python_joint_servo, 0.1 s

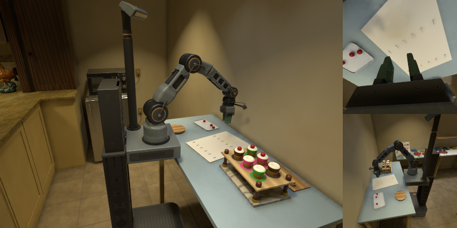R joints -11 33 96 -1 51 20, 535 91 1017, 0 -1 -100, -14 -99 1, 33. Torso joints 580. Base. Camera -61 -987 1522, 19 91 -37, 98 -20 1
arm.servo_j([-0.193, 0.568, 1.682, -0.010, 0.890, 0.341])
arm.gripper.move(0.033)
torso.move(0.580)
base.move(0.000, 0.000, 0.000)

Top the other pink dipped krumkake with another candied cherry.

arm.servo_j([-0.293, 0.622, 1.628, -0.011, 0.890, 0.390])
